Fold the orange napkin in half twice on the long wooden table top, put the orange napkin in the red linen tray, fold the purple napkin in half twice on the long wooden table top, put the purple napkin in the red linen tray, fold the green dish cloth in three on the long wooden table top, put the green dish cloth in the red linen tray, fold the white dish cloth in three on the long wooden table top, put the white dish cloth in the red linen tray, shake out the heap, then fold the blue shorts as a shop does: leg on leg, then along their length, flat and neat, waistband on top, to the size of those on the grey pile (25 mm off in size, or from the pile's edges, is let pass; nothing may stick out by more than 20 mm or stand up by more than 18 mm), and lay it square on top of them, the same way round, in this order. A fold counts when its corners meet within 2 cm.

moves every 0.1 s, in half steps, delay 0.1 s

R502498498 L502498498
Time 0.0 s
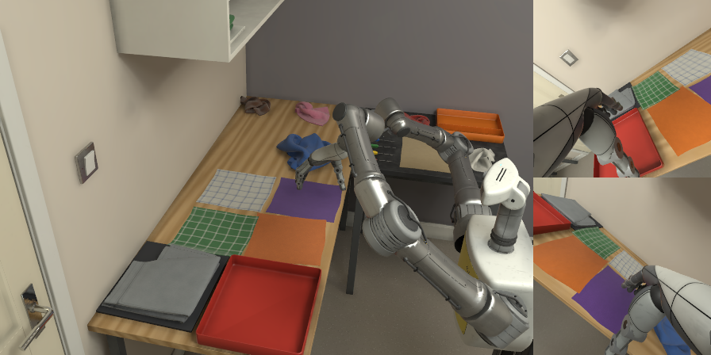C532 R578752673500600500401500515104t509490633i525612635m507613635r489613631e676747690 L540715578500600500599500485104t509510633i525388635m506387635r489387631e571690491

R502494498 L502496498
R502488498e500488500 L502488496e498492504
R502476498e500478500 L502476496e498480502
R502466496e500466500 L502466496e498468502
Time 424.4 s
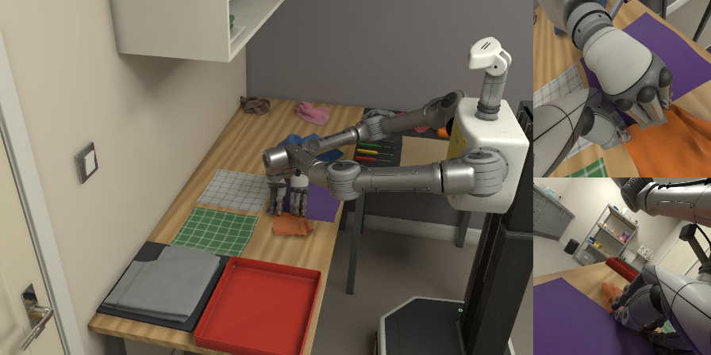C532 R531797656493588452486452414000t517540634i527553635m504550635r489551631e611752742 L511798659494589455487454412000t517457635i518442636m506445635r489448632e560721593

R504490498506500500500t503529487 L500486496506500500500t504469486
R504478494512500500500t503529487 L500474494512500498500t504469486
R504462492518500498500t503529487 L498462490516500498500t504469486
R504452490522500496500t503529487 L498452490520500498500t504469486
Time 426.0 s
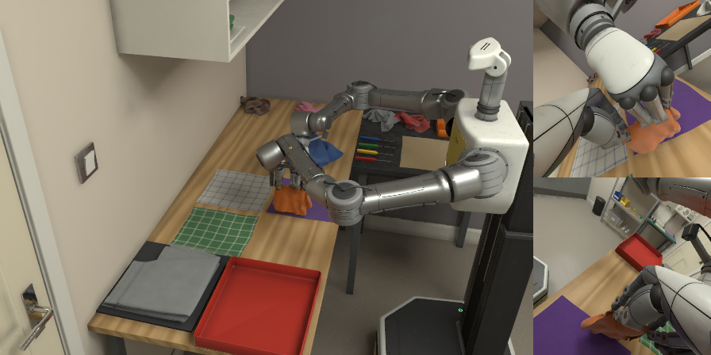C532 R531766656501600510485510402000t517540634i527552635m504551635r489551631e592713740 L511766659502599512485512402000t517457635i518442636m506445635r489448632e556719559

R504486498t503529487 L500490498t504469486
Rt503529487 L500496498502500500500t504469486
Rt503529487 Lt504469486
Rt503529487 Lt504469486
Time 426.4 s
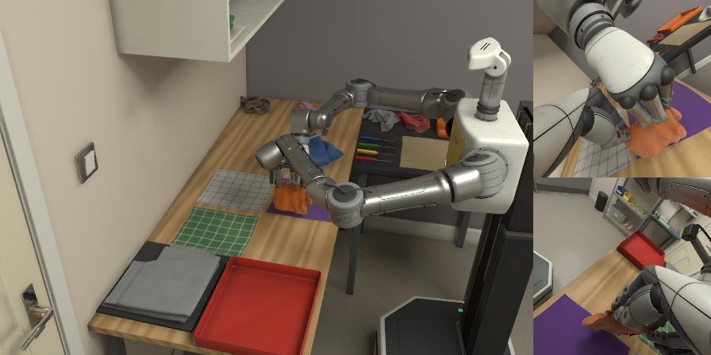C532 R531765656502599512485512402000t517540634i527552635m504551635r489551631e591712739 L511765659503599515485515402000t517457635i518442636m506445635r489448632e556720558

R504498498t503529487 Lt504469486
Rt503529487 Lt504469486
Rt503529487 Lt504469486
Rt503529487 Lt504469486
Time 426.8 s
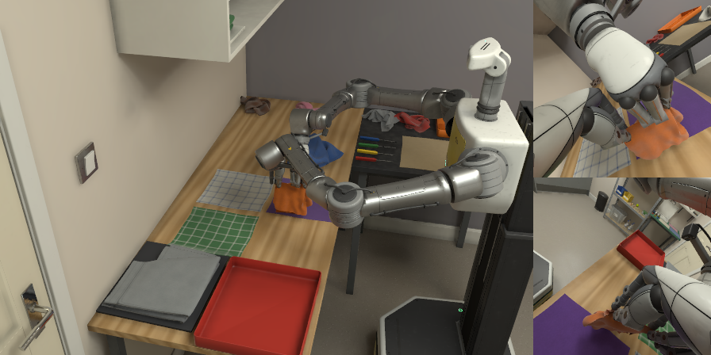C532 R531765656502599512485512402000t517540634i527552635m504551635r489551631e591712739 L511765659503599515485515402000t517457635i518442636m506445635r489448632e556720558

Rt503529487 Lt504469486
Rt503529487 Lt504469486
Rt503529487 Lt504469486
Rt503529487 Lt504469486
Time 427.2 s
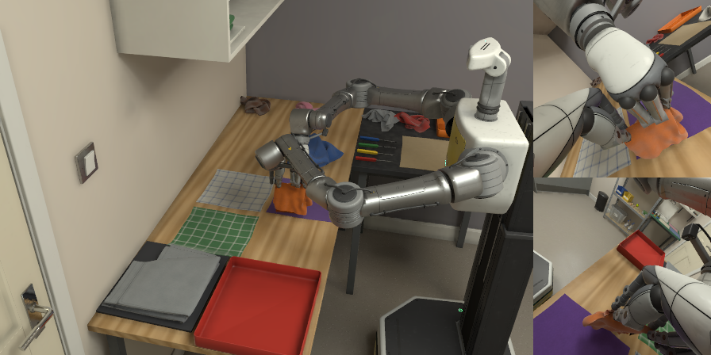C532 R531765656502599512485512402000t517540634i527552635m504551635r489551631e591712739 L511765659503599515485515402000t517457635i518442636m506445635r489448632e556720558

Rt503529487 Lt504469486
R504504496504502500500t503529487 L500504496504500500500t504469486
R502514494510502498500t503529487 L500514494510500500500t504469486
R502522486516500498500t503529487 L498524486516498498500t504469486
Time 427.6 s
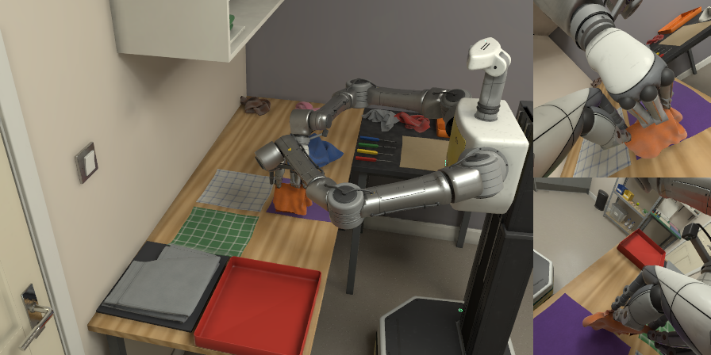C532 R531766656503599515485515402000t517540634i527552635m504551635r489551631e590712738 L511766659503598518485518403000t517457635i518442636m506445635r489448632e557722557

R502528480520500498500t503529487 L498530480520498498500t504469486e510538482
R500526470520500498500t503529487 L496528470520500498500t504469486
R498520462518500498500t503529487 L496520462518500498500t504469486
R498512452514500498500t503529487 L494514454514500498500t504469486
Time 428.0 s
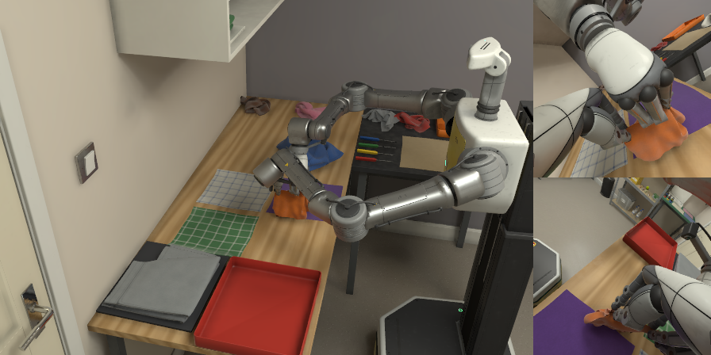C532 R530772651505596528485529405000t517540634i527552635m504551635r489551631e584711729 L510772654505595531486531406000t517457635i518442636m506445635r489448632e560729551

R498510446514500498500t503529487 L494510446514500498500t504469486
R496510444512500500500t503529487 L492510444512500500500t504469486
R496512446510500500500t503529487 L494512446510500500500t504469486
R496512450508500500500t503529487 L494514450508500498500t504469486
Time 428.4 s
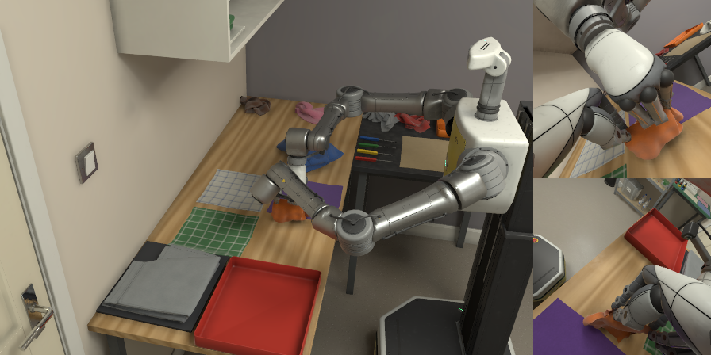C532 R529775640506593536486537408000t517540634i527552635m504551635r489551631e579712716 L508775643506592539486539409000t517457635i518442636m506445635r489448632e564735543

R498512450506500500500t503529487e482500442 L494514452506500498500t504469486
R498514452504500502500t503529487 L494516452504500500500t504469486
R496516454504500502500t503529487 L494518454504500500500t504469486e508508486
R498520456t503529487 L494520456t504469486
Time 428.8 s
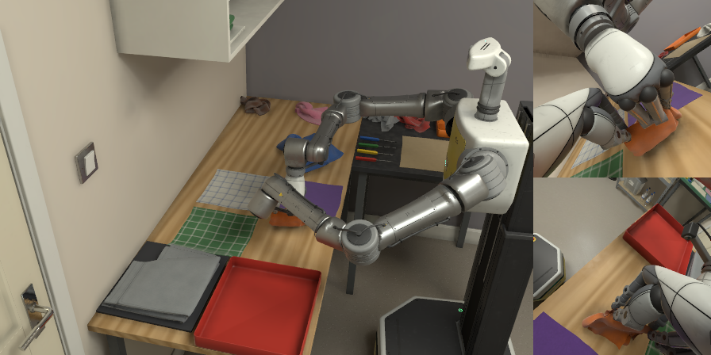C532 R527778631507591540486541410000t517540634i527552635m504551635r489551631e575712705 L507778633507590542486543411000t517457635i518442636m506445635r489448632e566738538

R498526458t503529487 L496524460t504469486
R498530462t503529487 L496528462t504469486
R498530462t503529487 L496530462t504469486
R500530462t503529487 L496532462t504469486
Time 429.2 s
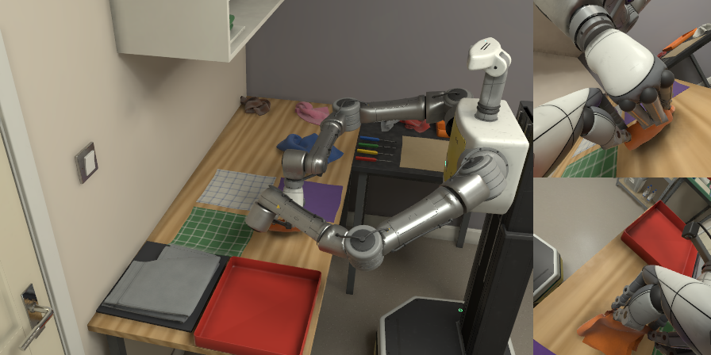C532 R526785622507591541486541410000t517540634i527552635m504551635r489551631e574716695 L505784625507590543486543411000t517457635i518442636m506445635r489448632e568740535

R500530464t503529487 L496532462t504469486
R498530464t503529487 L496530464t504469486
R498530464t503529487 L496530464t504469486
R500530466t503529487 L496530466t504469486
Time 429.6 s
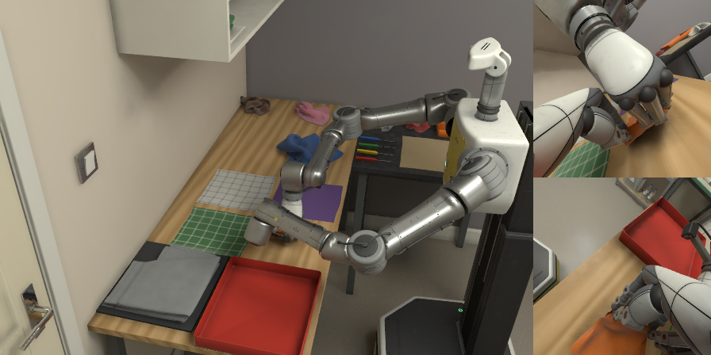C532 R525792615507591541486541410000t517540634i527552635m504551635r489551631e574720686 L504792617507590543486543411000t517457635i518442636m506445635r489448632e570743534

R500528470t503529487 L496526470t504469486
R500522476t503529487 L498520478t504469486
R502514482t503529487 L498514484t504469486
R504506488t503529487 L500508492t504469486
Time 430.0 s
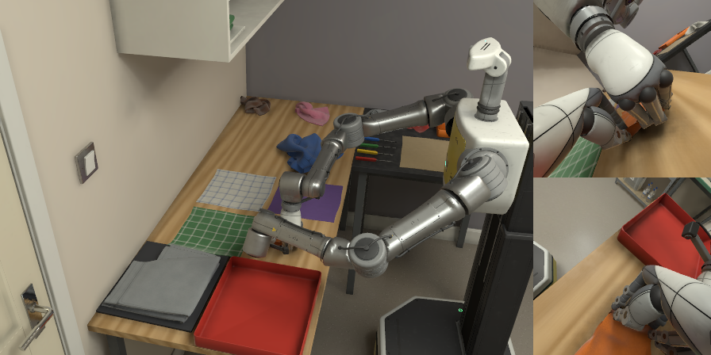C532 R524797609507591541486541410000t517540634i527552635m504551635r489551631e575723680 L503797612507590543486543411000t517457635i518442636m506445635r489448632e571745534

Rt503529487 Lt504469486
Rt503529487 L502498500t504469486
R504498500t503529487 Lt504469486
Rt503529487 Lt504469486
Rt503529487 Lt504469486
Rt503528488i493485493r500501500 Lt504469486
Rt502518493i496494497m502499498r500506501 Lt504469486
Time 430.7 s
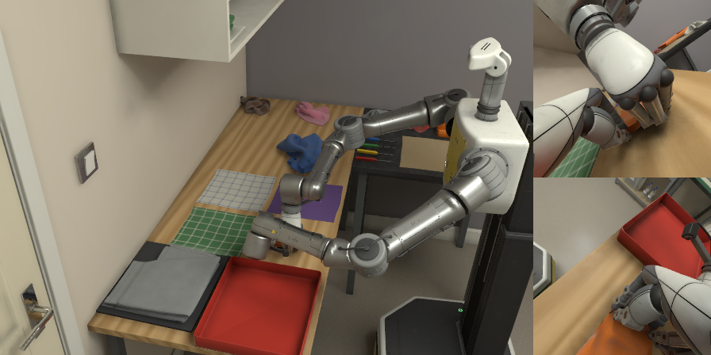C532 R524797609506591541486541410000t517540634i527552635m504551635r489551631e575724679 L503797611507590542486543411000t517457635i518442636m506445635r489448632e571745534

Rt499500498i497509500m503514500r500514501 Lt504469486
Rt498488500i497520500m501517500r500521500 Lt504469486
Rt497484501i499519500m501519500r500517500 Lt504469486
Rt497485501i499516500m501513500 Lt504469486
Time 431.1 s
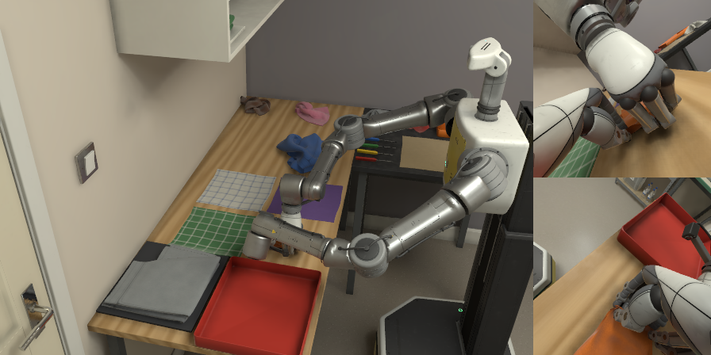C532 R524797609506591540486541410014t516535634i526565635m506565635r489568631e575724679 L503797611507590542486543411000t517457635i518442636m506445635r489448632e571745534

Rt499495500i499508500m501506500 Lt504469486
Lt504469486
Ri500504501 Lt504469486
Rt500501500i500504501 Lt504469486
R502498502m500501500 Lt504469486
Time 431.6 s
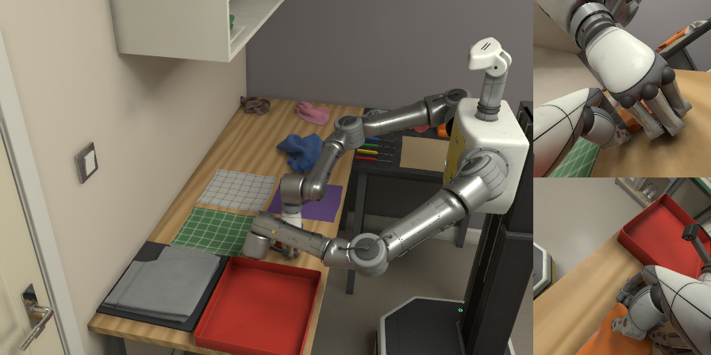C532 R524797609506591540486541410030t515527634i524573635m507573635r489574632e575724679 L503797611507590542486543411000t517457635i518442636m506445635r489448632e571745534

R502496502i500505501m500501500 Lt504469486
R502494502 Lt504469486
R502492502i501504501 Lt504469486
R502490502 Lt504469486
R502490502i501499500 Lt504469486
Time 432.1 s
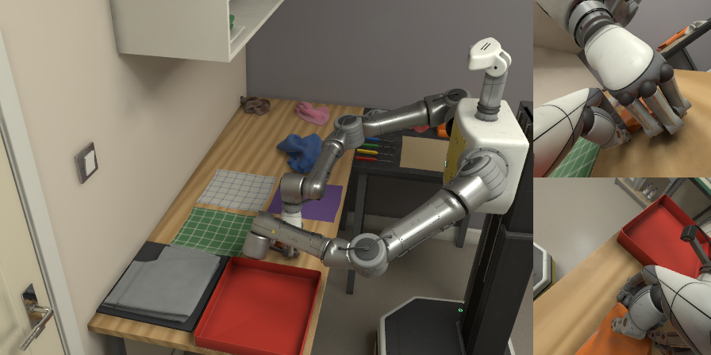C532 R524796609506591540486541410032t515527634i525577636m507574635r489574632e575723680 L503797611507590542486543411000t517457635i518442636m506445635r489448632e571745534

R502488502i500497500 Lt504469486
R502484502i500497500 Lt504469486
R502482502i500498500 Lt504469486
Lt504469486
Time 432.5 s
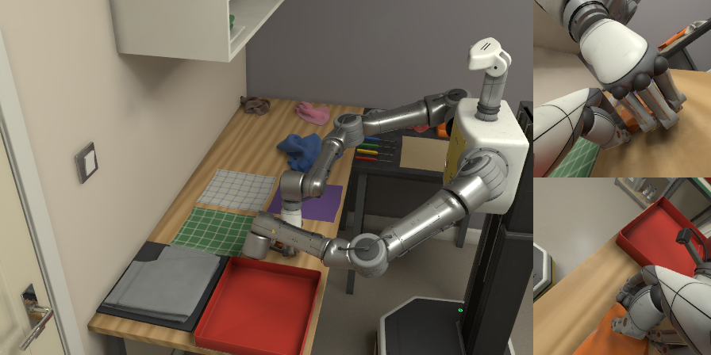C532 R524793609506591540486541410031t515527634i525574636m507574635r489574632e574722680 L503797611507590542486543411000t517457635i518442636m506445635r489448632e571745534

Lt504469486
Lt504469486
Lt504469486
R504494502 Lt504469486
R506486506496500500500e498492510 Lt504469486
R506478512490500502500 Lt504469486e494494508
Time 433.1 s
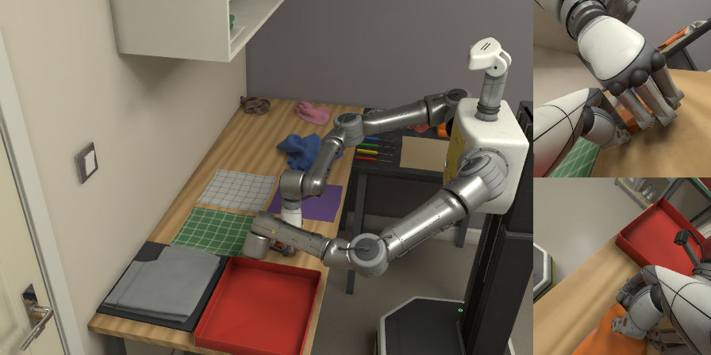C532 R524792609506591540486541410031t515527634i525574636m507574635r489574632e574721681 L503797611507590543486543411000t517457635i518442636m506445635r489448632e571745534

R506470522482500502500 Lt504469486
R508464532478502502500 Lt504469486
R508468544474502504500 Lt504469486
R508474552472502504500 Lt504469486
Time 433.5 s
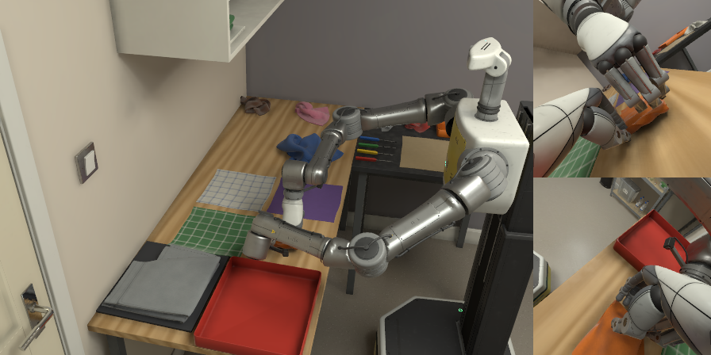C532 R525786613504596528485528405031t515527634i525574636m507574635r489574632e575721697 L503797611507590543486543411000t517457635i518442636m506445635r489448632e571744534

R506480564470502504500 Lt504469486
R502484574470502504500 Lt504469486
R498488578470504502500 Lt504469486
R494492576472504502500 Lt504469486
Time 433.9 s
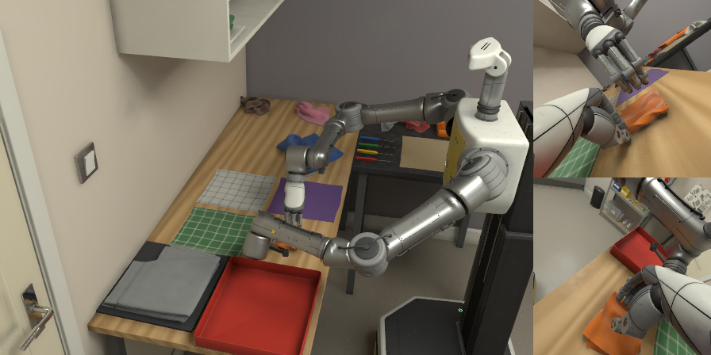C532 R526782626500600507483507402031t515527634i525574636m507574635r489574632e583726719 L503797611507590542486543411000t517457635i518442636m506445635r489448632e571744534

R490496568472504504500 Lt504469486
R484500560472504504500e536526552 Lt504469486
R476502556474504504500 Lt504469486
R466504554476504504500 Lt504469486
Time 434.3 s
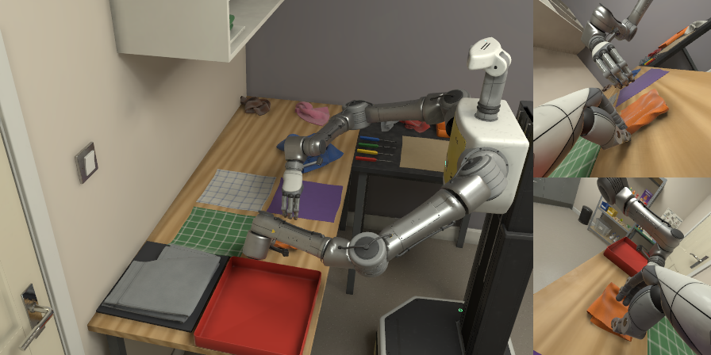C532 R523782639497599486480486403031t515527634i525574636m507574635r489574632e591731731 L503797611507590542486543411000t517457635i518442636m506445635r489448632e571744534

R454504550476504506500 Lt504469486
R446506548476504506500 Lt504469486
R444508542476502504500 Lt504469486
R448510534480502504500 Lt504469486
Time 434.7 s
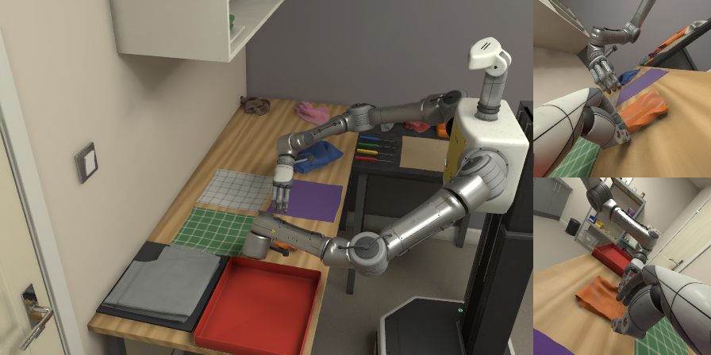C532 R512783649493595469479468408031t515527634i525574636m507574635r489574632e594738731 L503797611507590542486543411000t517457635i518442636m506445635r489448632e571744534

R458506524486502504500 Lt504469486
R470504516490502502500 Lt504469486
R484502510 Lt504469486
Lt504469486
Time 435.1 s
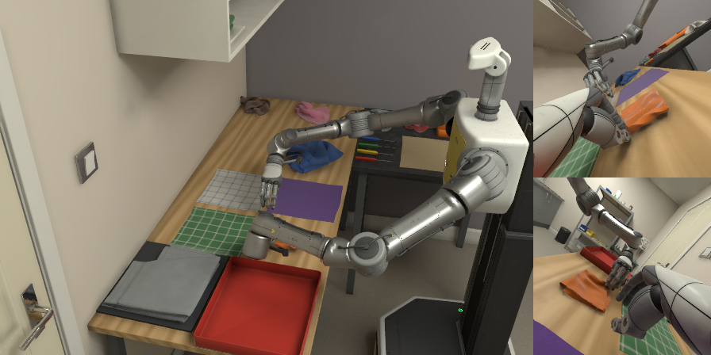C532 R503784653491591459478458412031t515527634i525574636m507574635r489574632e592741726 L503797611507590542486543411000t517457635i518442636m506445635r489448632e571744534

R502496500500502502500 Lt504469486
Lt504469486
Lt504469486
R502498500502500500500t500502500i500497500m500499500r500497500 Lt504469486
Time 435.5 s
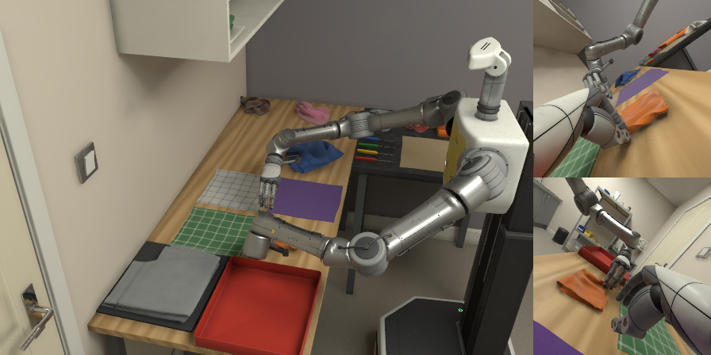C532 R503784653490591459478458412031t515527634i525574636m507574635r489574632e592741726 L503797611507590542486543411000t517457635i518442636m506445635r489448632e571744534

R498498494506500500500t501504500i500494500m500496500r500494500 Lt504469486
R492498486510500502500t501504500 Lt504469486
R488498478514500504500t501504500i500494500m500496500r500494500 Lt504469486
R484498472520498504500t501503500i500494500m500496500r500494500 Lt504469486
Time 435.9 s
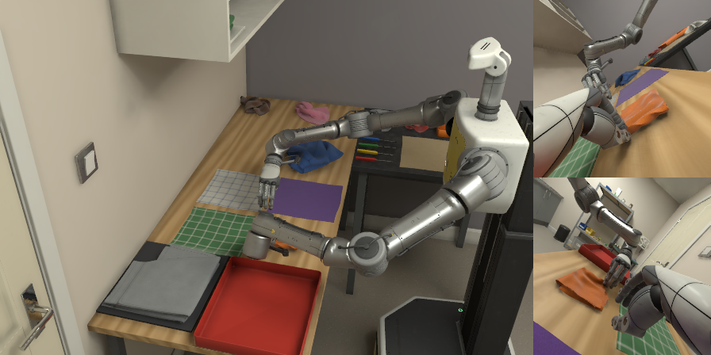C532 R502785651489593464478462410022t515531634i525569636m507571635r489568632e590739724 L503797611507590542486543411000t517457635i518442636m506445635r489448632e571744534

R484500466524498506500t500503500i500494499m500496500r500494500e468468462 Lt504469486
R486502462526500506500t501503500i500494499m500496500r500494500e470466462 Lt504469486
R490504460526500506500t501504500i500495500m500496500r500494500 Lt504469486
R492506460526500506500m500496500r500494500 Lt504469486
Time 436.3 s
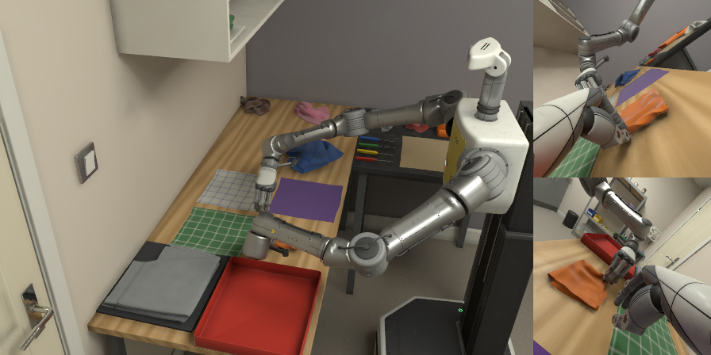C532 R498786645487597480480478405013t516535634i525561635m507566635r489561632e584732717 L503797611507590542486543411000t517457635i518442636m506445635r489448632e571744534

R494508462526498508500t501504500i500496500m500495500 Lt504469486
R500510462524496508500t501504500i500495500m500495500 Lt504469486
R502514466522496506500m500495500 Lt504469486
R504516470518496506500t501504500m500495500 Lt504469486
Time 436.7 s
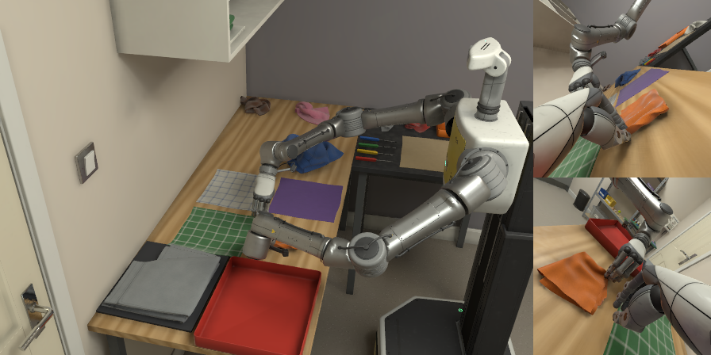C532 R496788637483598498483495402002t517540634i525556636m507560635r489556632e580729708 L503797611507590542486543411000t517457635i518442636m506445635r489448632e571744534

R504514476514498504500t501504500m500496500 Lt504469486
R506510484510498504500 Lt504469486
R506504492t501504500 Lt504469486
Rt500503499i499497499m500499500 Lt504469486
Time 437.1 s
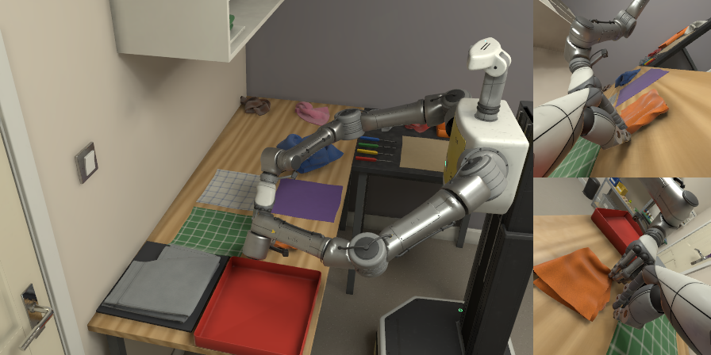C532 R496792633480598507485504401000t517543634i525555636m507555635r489556632e579728704 L503797611507590542486543411000t517457635i518442636m506445635r489448632e571744534

Rt501512496i498492497m499496499 Lt504469486
Rt501513495m499496498 Lt504469486
R502498502t500503499i499497499m500499499 Lt504469486
R502500500i499498499 Lt504469486
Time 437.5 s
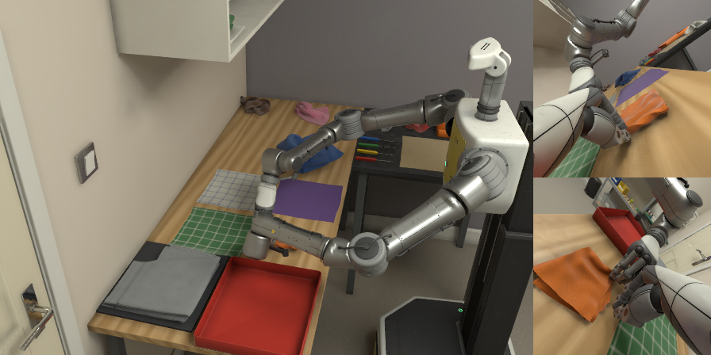C532 R496792633480598507485504401000t518546634i525555636m506553635r489556632e579728704 L503797611507590542486543411000t517457635i518442636m506445635r489448632e571744534

R504502500 Lt504469486
R506506498 Lt504469486
R508508498 Lt504469486
R508510498 Lt504469486
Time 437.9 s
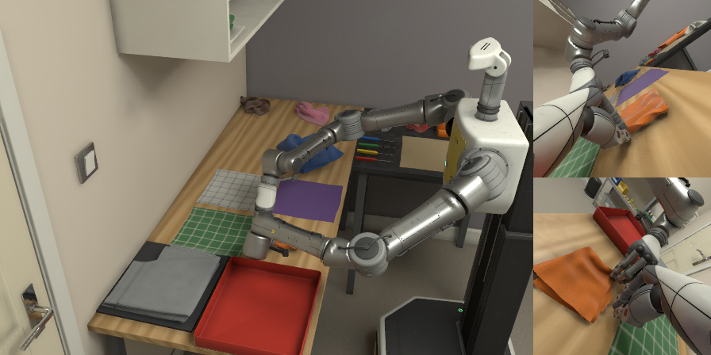C532 R496793632480598507485504401000t518545634i525555636m507554635r489556632e579729704 L503797611507590542486543411000t517457635i518442636m506445635r489448632e571744534

R508512498 Lt504469486
R508512498 Lt504469486
R508512498 Lt504469486
R508510500 Lt504469486
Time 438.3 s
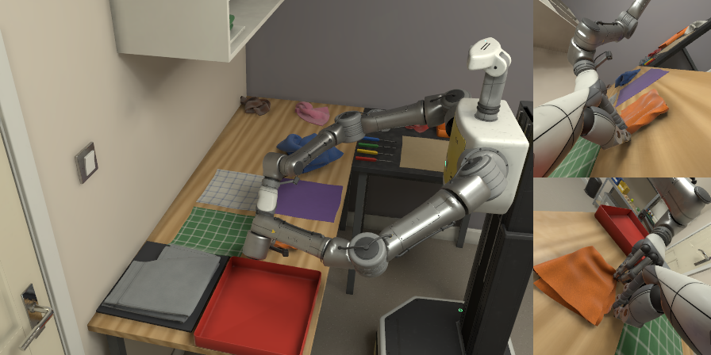C532 R497796631480598506485503401000t518545634i525555636m507554635r489556632e579731704 L503797611507590542486543411000t517457635i518442636m506445635r489448632e571744534

R508510500t501508497i498493498m500498499r500495500 Lt504469486
R506506500t502518493i497487495m499495498 Lt504469486
R506504500t503526488i496482493m499492497 Lt504469486
Rt503525488 Lt504469486
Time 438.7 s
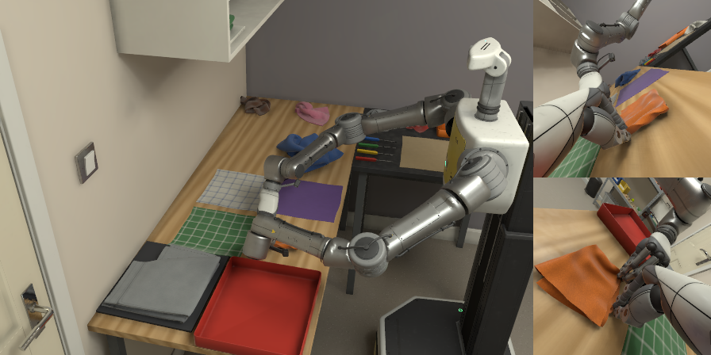C532 R498798631480598507485503401000t518546633i525554636m506553634r489552632e580732704 L503797611507590542486543411000t517457635i518442636m506445635r489448632e571744534

Rt503524488m500494497 Lt504469486
Rt503524489i498481492 Lt504469486
Rt503524489 Lt504469486
Rt503525489 Lt504469486
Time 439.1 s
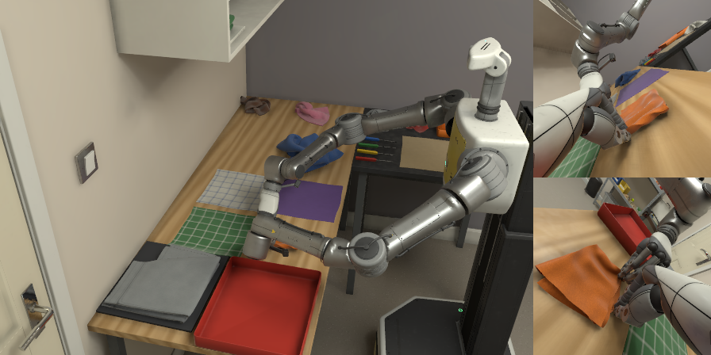C532 R498798631480598506485503401000t518547633i526554636m506551634r489551632e580733704 L503797611507590542486543411000t517457635i518442636m506445635r489448632e571744534

R504498504t503525488m500495497 Lt504469486
R506498508t503525488i493485493 Lt504469486
R506498512t503525488m499494497 Lt504469486
R506498514t503525488m499494497 Lt504469486
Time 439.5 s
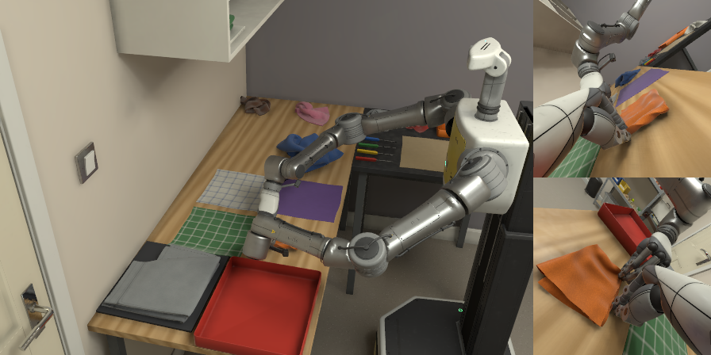C532 R499798632480598506485503401000t518547633i525554635m507551634r489551632e580733705 L503797611507590543486543411000t517457635i518442636m506445635r489448632e571744534

R506498514t503525488i496482492 Lt504469486
R508498512t503526488i497481492 Lt504469486
R508498512t503526488e500494506 Lt504469486
R508498512t503525488 Lt504469486
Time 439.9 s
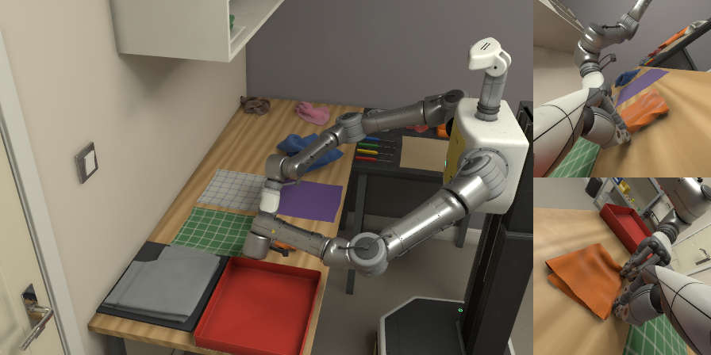C532 R500798634480598506485503401000t518548633i526554636m506550634r489551632e581732708 L503797611507590542486543411000t517457635i518442636m506445635r489448632e571744534

R506498514t503525488 Lt504469486
R506498512t503525488 Lt504469486
R506498510t503525488 Lt504469486
Rt503525488 Lt504469486
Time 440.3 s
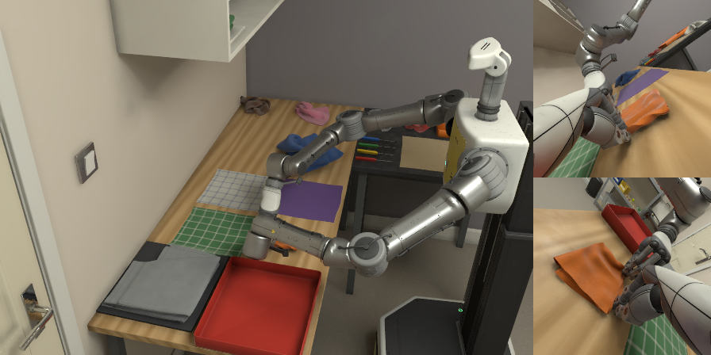C532 R501798637480598506485503401000t518548633i526554636m506550634r489551632e581732710 L503797611507590542486543411000t517457635i518442636m506445635r489448632e571744534

R504498504t503525488 Lt504469486
Rt503525488 Lt504469486
R502498502t503525488 Lt504469486
Rt503525488 Lt504469486
Rt503525488 Lt504469486
Rt503525488 Lt504469486
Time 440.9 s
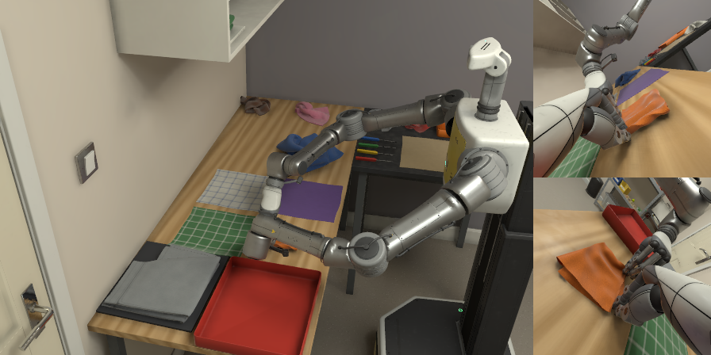C532 R501798637480598506485503401000t518548633i526554636m506550634r489551632e582732710 L503797611507590542486543411000t517457635i518442636m506445635r489448632e571744534

Rt503525488 Lt504469486
Rt503525488 Lt504469486
Rt503525488 Lt504469486
Rt503525488 Lt504469486
Rt503525488 Lt504469486
Rt503525488 Lt504469486
Rt503525488 Lt504469486
Rt503525488 Lt504469486
Rt503525488 Lt504469486
Rt503525488 Lt504469486
Rt503525488 Lt504469486
Rt503525488 Lt504469486
Rt503525488 Lt504469486
Rt503525488 Lt504469486
Rt503525488 Lt504469486
Rt503525488 Lt504469486
Rt503525488 Lt504469486
Rt503525488 Lt504469486
Rt503525488 Lt504469486
Rt503525488 Lt504469486
Rt503525488 Lt504469486
Rt503525488 Lt504469486
Rt503525488 Lt504469486
Rt503525488 Lt504469486
Rt503525488 Lt504469486
Rt503525488 Lt504469486
Rt503525488 Lt504469486
Rt503525488 Lt504469486
Rt503525488 Lt504469486
Rt503525488 Lt504469486
Rt503525488 Lt504469486
Rt503525488 Lt504469486
Rt503525488 Lt504469486
Rt503525488 Lt504469486
Rt503525488 Lt504469486
Rt503525488 Lt504469486
R500494502t503525488 Lt504469486
R496488502t503525488 Lt504469486
R494482502t503525488 Lt504469486
R494478502t503525488 Lt504469486
R496476498t503525488 Lt504469486
